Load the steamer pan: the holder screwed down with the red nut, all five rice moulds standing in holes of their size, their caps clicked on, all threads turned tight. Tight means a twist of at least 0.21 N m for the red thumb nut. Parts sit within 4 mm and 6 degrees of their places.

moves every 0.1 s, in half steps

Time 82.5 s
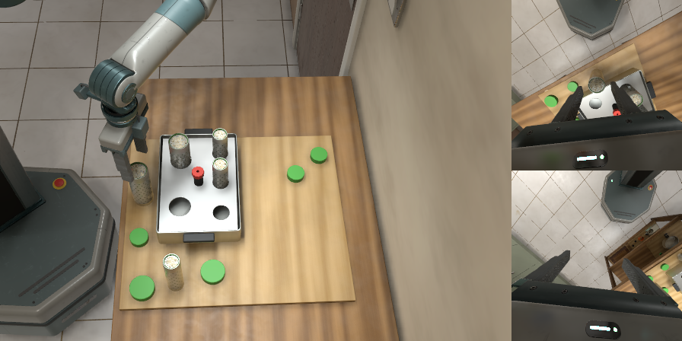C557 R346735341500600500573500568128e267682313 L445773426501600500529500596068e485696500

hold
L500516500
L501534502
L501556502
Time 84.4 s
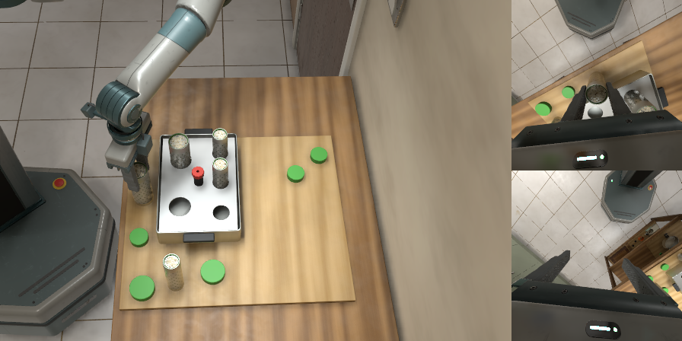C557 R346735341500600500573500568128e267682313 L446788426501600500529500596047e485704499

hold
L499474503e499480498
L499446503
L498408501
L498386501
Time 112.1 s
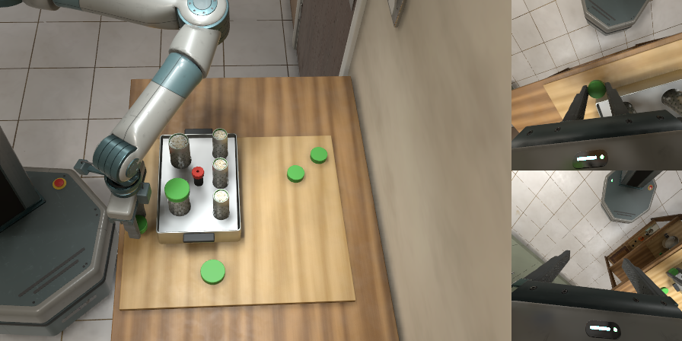C557 R346735341500600500573500568128e267682313 L447794399501600499512500599042e483706475

L539378531e507434549
L548392539e506442559
L566422550
L582448562
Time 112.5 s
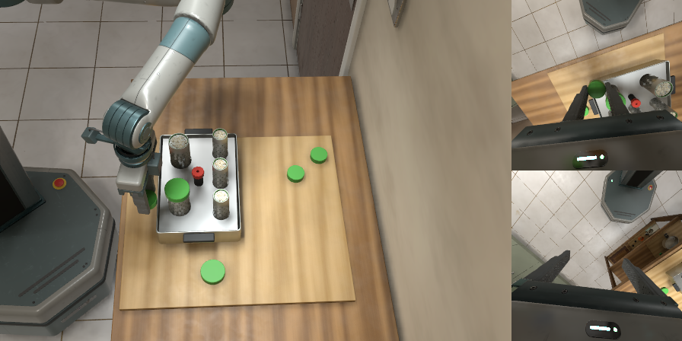C557 R346735341500600500573500568128e267682313 L455773405501600500512500599042e484695485

L596470571
L607482577
L611488581e498502593
L611492581e495504588
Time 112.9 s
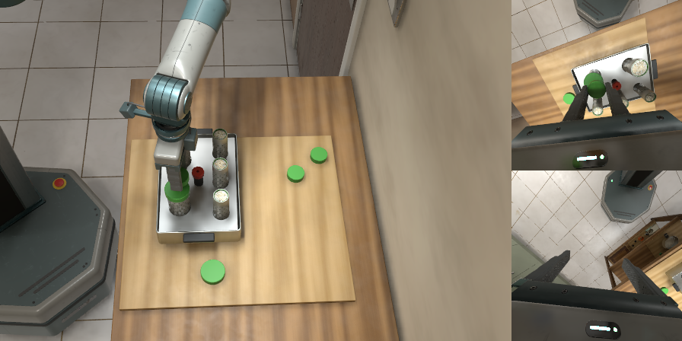C557 R346735341500600500573500568128e267682313 L473769417500600500512500599042e485695502

L604496576e493504573
L592502567e493510564
L568514551e494508542
L542526533e498512520
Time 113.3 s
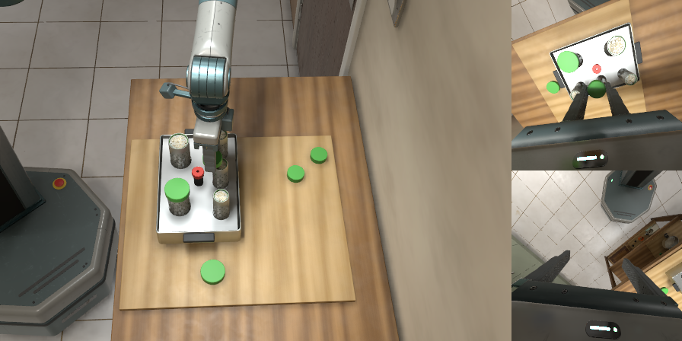C557 R346735341500600500573500568128e267682313 L488769428500600500512500599042e484696514

L521524516
hold
hold
hold
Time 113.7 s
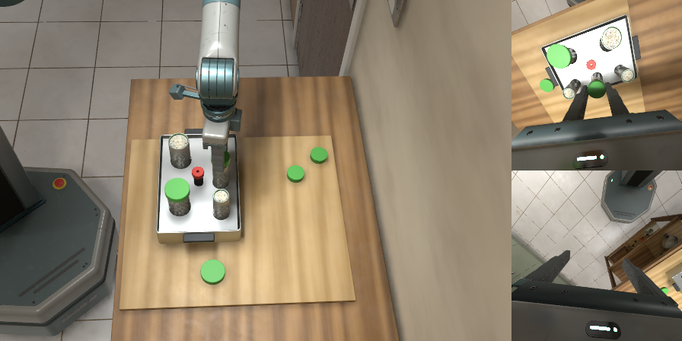C557 R346735341500600500573500568128e267682313 L492773430501600500512500599042e484697515

hold
hold
L498508504
L498520504
L498528504
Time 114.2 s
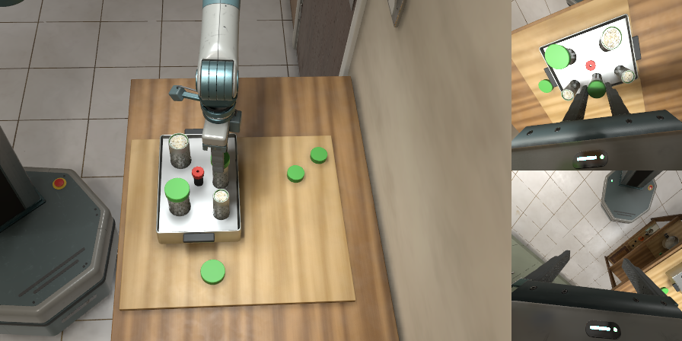C557 R346735341500600500573500568128e267682313 L492775431501600500512500599042e484698515

L498530501
L498532501
L498534501
L498534501
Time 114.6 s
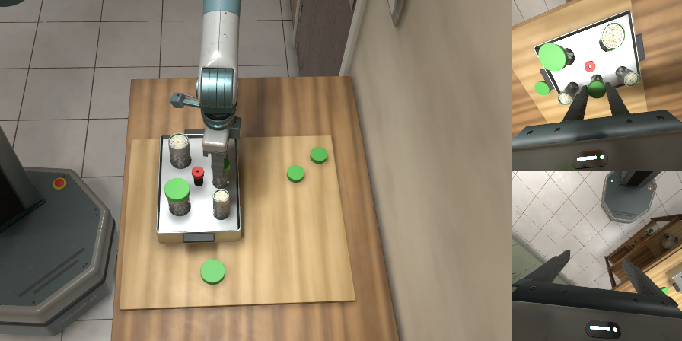C557 R346735341500600500573500568128e267682313 L492780431501600500512500599042e484700515

L498532501
L499534503
hold
hold
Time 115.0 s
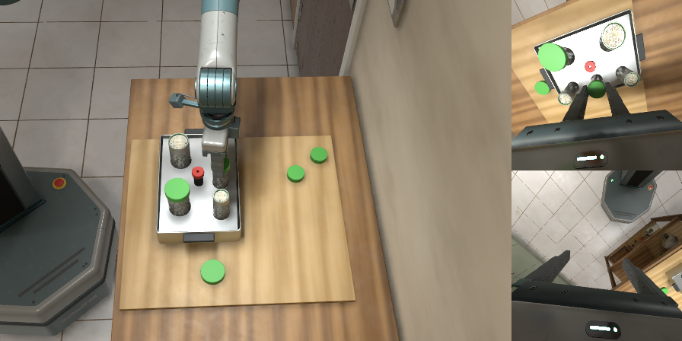C557 R346735341500600500573500568128e267682313 L492780431502600500512500599042e484701515

hold
hold
L499516503
L499502503
L499490503
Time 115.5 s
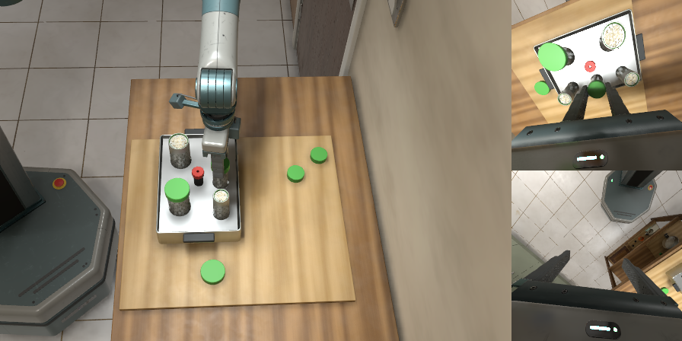C557 R346736341500600500573500568128e267682313 L492780431501600500512500599042e484701515

L497480502
L497478502
hold
hold
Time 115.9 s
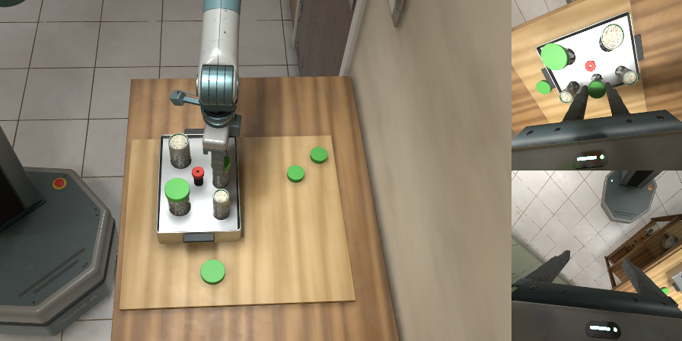C557 R346735341500600500573500568128e267682313 L492778431501600500512500599042e484700515

hold
hold
L498508501
L498516501500500500515
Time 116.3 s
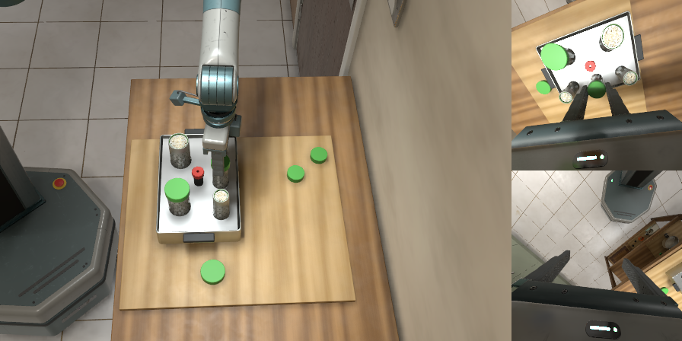C557 R346735341500600500573500568128e267682313 L492778431501600500512500599042e484700515

hold
L498506501
hold
hold
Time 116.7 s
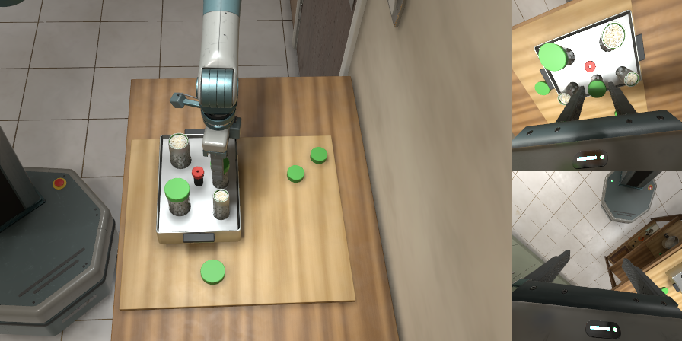C557 R346735341500600500573500568128e267682313 L492780431501600500512500599057e484701515

hold
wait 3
L498496501
L499478503
L505458504
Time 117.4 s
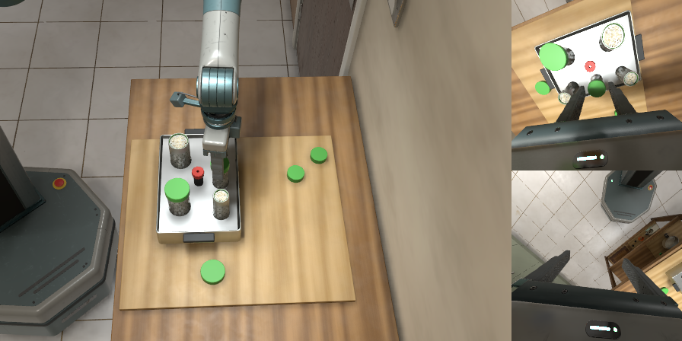C557 R346735341500600500573500568128e267682313 L492779431501600500512500599057e484701515

L520448511
L539452519e497482511
L568472535e496486516
L592492544
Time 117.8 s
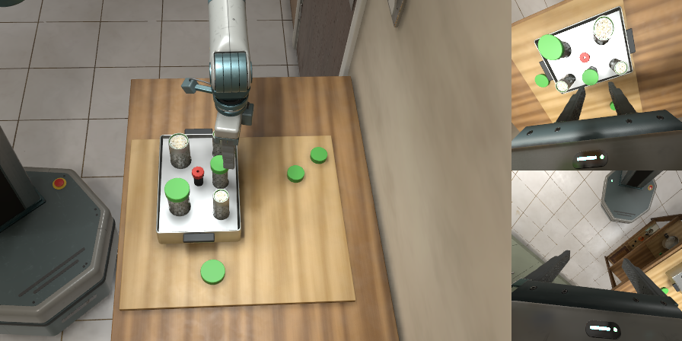C557 R346735341500600500573500568128e267682313 L500772434501600500512500599057e483698518

L610516550
L613534553499500498503
L614546554
L612550554
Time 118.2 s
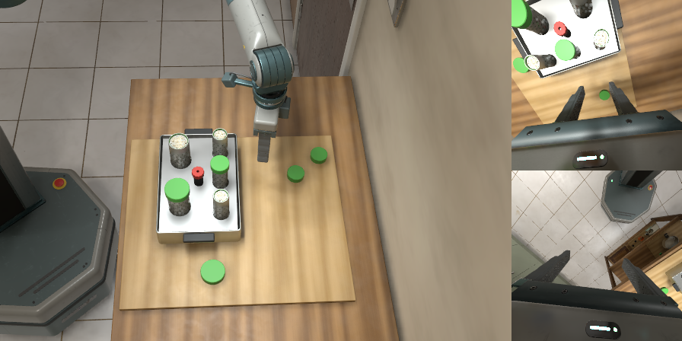C557 R346735341500600500573500568128e267682313 L519777443500600499512501599060e483700520

L613552553
L611552552
L611552552e510524457
L611552552501500497503e510522446
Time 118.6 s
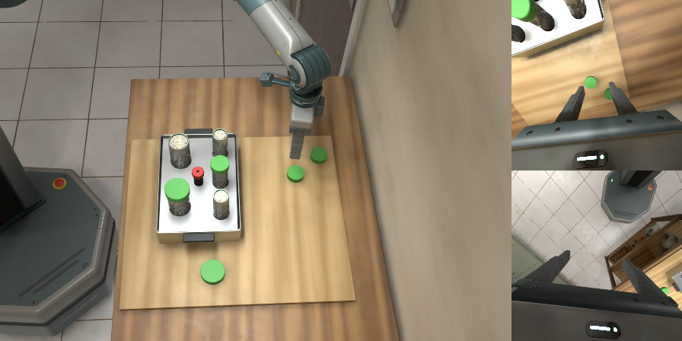C557 R346735341500600500573500568128e267682313 L539786451500600499512501599060e484704517

L601556548e509530439
L586558541
L557558527
L534552515
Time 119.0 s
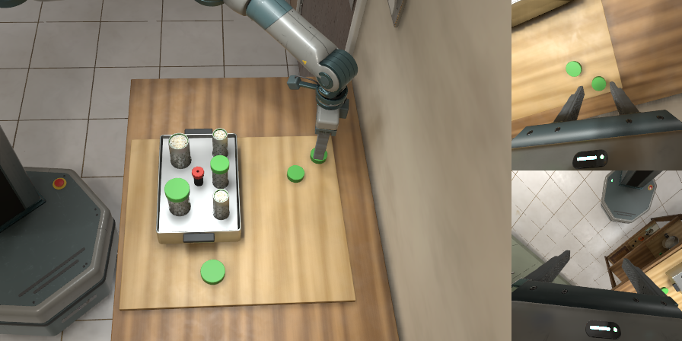C557 R347735341500600500573500568128e267682313 L553796457500600499512501599063e485710508

L513536506
hold
hold
hold
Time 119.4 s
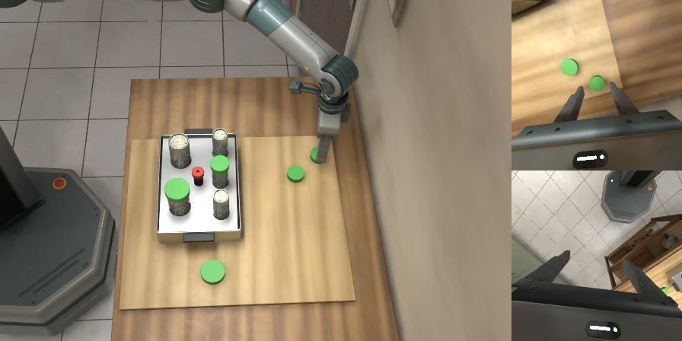C557 R346735341500600500573500568128e267682313 L554800457501600500512500599063e485712505

hold
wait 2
L496496500
hold
hold
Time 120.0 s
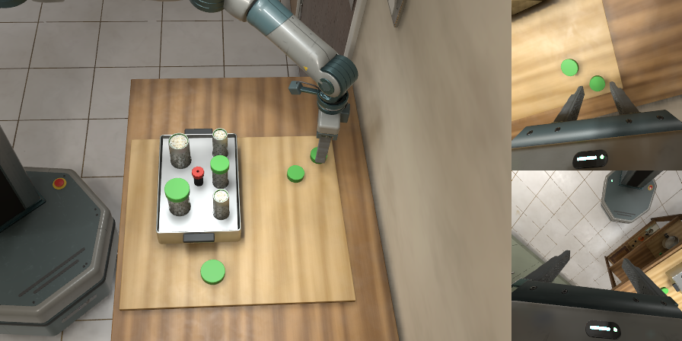C557 R346735341500600500573500568128e267682313 L554800457501600500512500599063e485712506

hold
L497508502
L497520502
L495534503
L497540502
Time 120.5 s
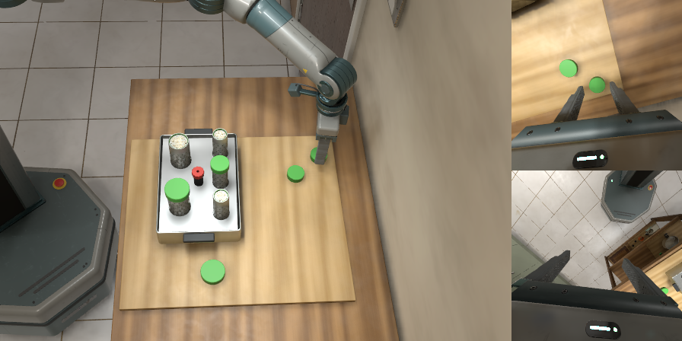C557 R346735341500600500573500568128e267682313 L554803458501600500512500599063e485714505

L497538502
L497530502
hold
hold
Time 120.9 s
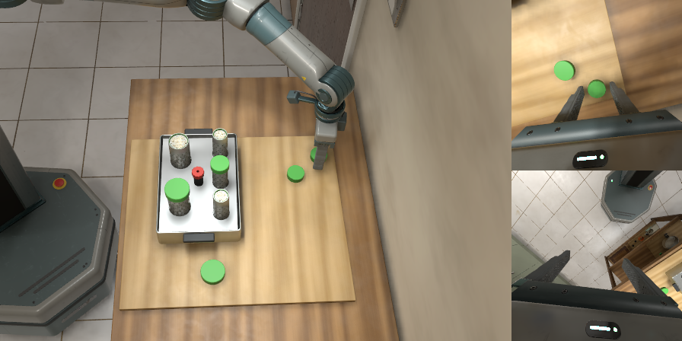C557 R346735341500600500573500568128e267682313 L553809458501600500512500599063e484717504

L497500499
L498498501500500500460
L498498501500500500460
L498496501500500500460
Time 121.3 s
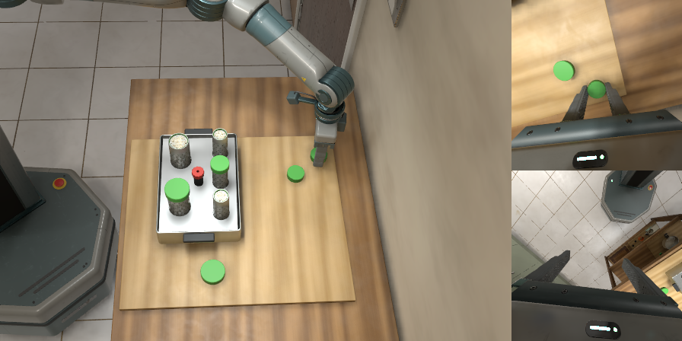C557 R346735341500600500573500568128e267682313 L554809458501600500512500599042e484717504

L497496499500500500490
L496496500500500500490
L496496500500500500490
hold
L498498501
hold
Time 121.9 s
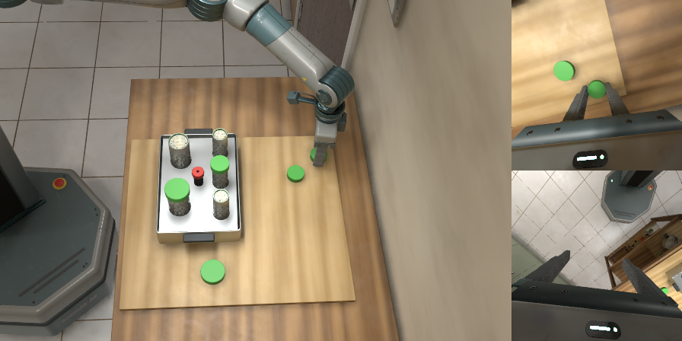C557 R346735341500600500573500568128e267682313 L553809458501600500512500599042e484717504

hold
hold
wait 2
L488474500
L477452500
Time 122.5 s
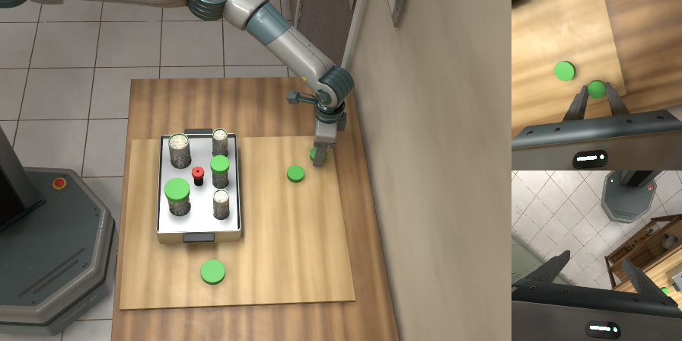C557 R347735341500600500573500568128e267682313 L553807458501600500512500599042e484717504

L450430497
L421422495
L397418490
L387418489
